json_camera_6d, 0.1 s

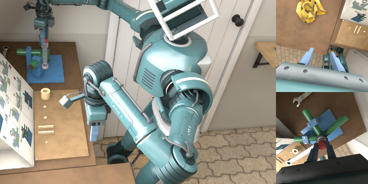R -430 -245 1538, -15 75 64, 15 -63 76, 25. L -136 110 996, -16 75 64, -23 -66 71, 56. Base. Camera 1040, 16 -75 -64
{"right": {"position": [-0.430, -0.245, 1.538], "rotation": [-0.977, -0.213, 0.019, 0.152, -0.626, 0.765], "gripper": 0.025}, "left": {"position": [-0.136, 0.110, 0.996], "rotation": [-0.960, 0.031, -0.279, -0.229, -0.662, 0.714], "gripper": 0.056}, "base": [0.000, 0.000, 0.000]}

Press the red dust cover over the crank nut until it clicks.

{"right": {"position": [-0.430, -0.242, 1.540], "rotation": [-0.977, -0.213, 0.020, 0.152, -0.626, 0.765], "gripper": 0.000}, "left": {"position": [-0.136, 0.110, 0.996], "rotation": [-0.960, 0.031, -0.279, -0.229, -0.662, 0.714], "gripper": 0.056}, "base": [0.000, 0.000, 0.000]}
